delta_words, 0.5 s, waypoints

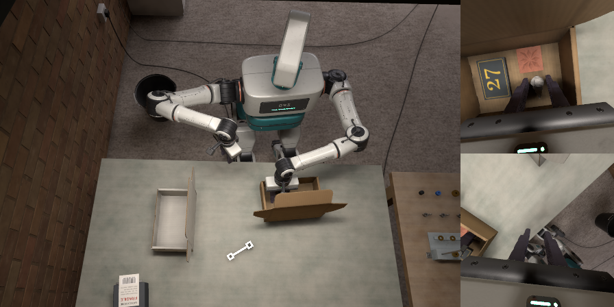R -5 1368 559, 0 100 1, -58 0 81, 35. L 218 1495 410, 2 98 -21, -100 0 -9, 43. Base. Camera 1518, 1 92 39, 100 -1 0

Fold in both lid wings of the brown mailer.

R right 53 up 44 near 108 cw 15 tipright 1 L right 29 up 107 away 9 ccw 13 tipleft 5 close 8 B500500500
